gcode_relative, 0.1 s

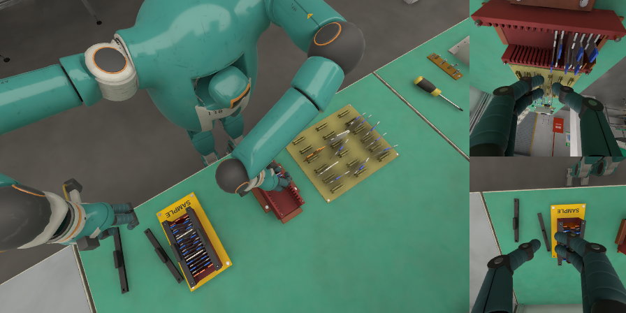R 341 -390 236, 0 0 -100, 0 100 0, 21, tips 0 -20 145, 12 18 147, -12 18 147. L 414 19 114, 9 62 -78, -99 2 -10, 11, tips 0 15 145, 12 -14 146, -12 -13 147. Base. Camera 500 -175 713, -32 17 -93, 53 85 -3

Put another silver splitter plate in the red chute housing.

T1 G91 G1 X0.0 Y0.0 Z0.0 A0.0 B0.0 C0.0 S21.6
T2 G91 G1 X4.8 Y10.9 Z0.0 A-4.3 B-4.1 C7.0 S11.7
